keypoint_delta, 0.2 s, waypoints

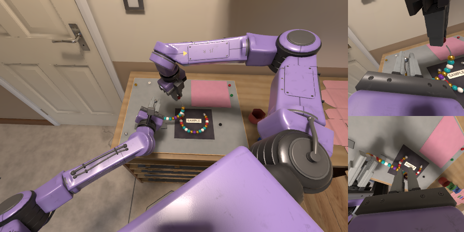R 12 517 420, 19 98 9, 72 -20 67, 14. L -77 538 405, 15 15 98, 89 41 -20, 13. Base. Head -32 58. Camera 1505, 0 85 53, 100 0 0

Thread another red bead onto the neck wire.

R509512494508497510488503490 L501500500488494503511505497 E502500
